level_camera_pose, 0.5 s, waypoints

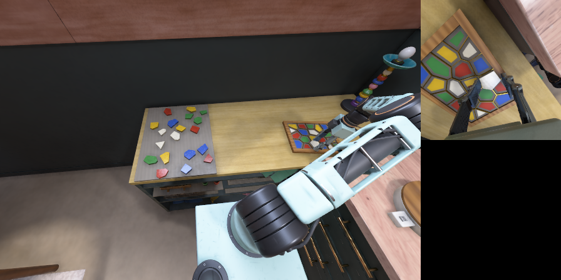R 592 675 462, -15 99 6, -38 0 -93, 57. Base. Head -6 54. Camera 1540, 0 81 58, 100 0 0
R648669366485599506462500407057 B500500500 E500500

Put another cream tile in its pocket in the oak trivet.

R647665366486599506462500408058 E500499
